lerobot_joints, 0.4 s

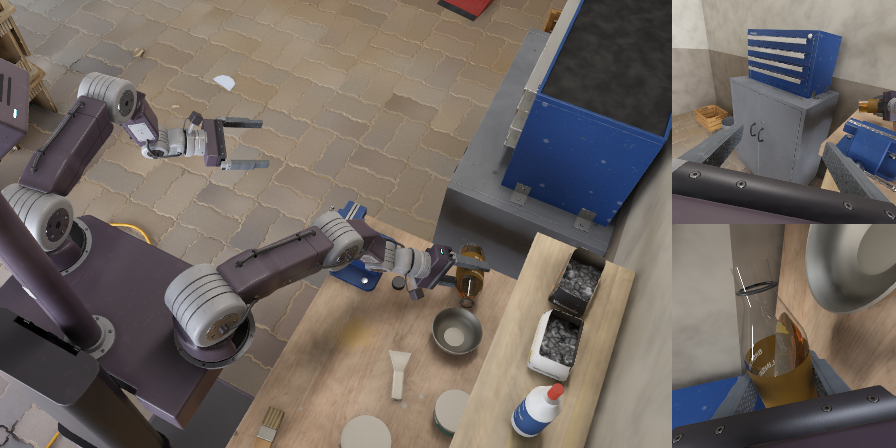R joints 24 99 55 -131 49 59, 559 -569 87, 44 -81 -38, -33 24 -91, 62. L joints 9 78 88 117 68 4, 597 54 193, 62 -73 -27, -78 -61 -13, 110. Torso joints 891. Camera -250 -582 1452, 48 24 -84, 46 -89 1
{"right_j1.pos": 23.8, "right_j2.pos": 99.1, "right_j3.pos": 55.0, "right_j4.pos": -131.1, "right_j5.pos": 48.8, "right_j6.pos": 59.1, "right_grip.pos": 56, "left_j1.pos": 9.0, "left_j2.pos": 78.4, "left_j3.pos": 88.4, "left_j4.pos": 117.2, "left_j5.pos": 67.8, "left_j6.pos": 4.3, "left_grip.pos": 100, "t1.pos": 890.5}

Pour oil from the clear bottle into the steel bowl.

{"right_j1.pos": 23.7, "right_j2.pos": 98.9, "right_j3.pos": 55.2, "right_j4.pos": -131.0, "right_j5.pos": 48.8, "right_j6.pos": 59.1, "right_grip.pos": 51, "left_j1.pos": 9.0, "left_j2.pos": 78.4, "left_j3.pos": 88.4, "left_j4.pos": 117.2, "left_j5.pos": 67.8, "left_j6.pos": 4.2, "left_grip.pos": 100, "t1.pos": 890.6}
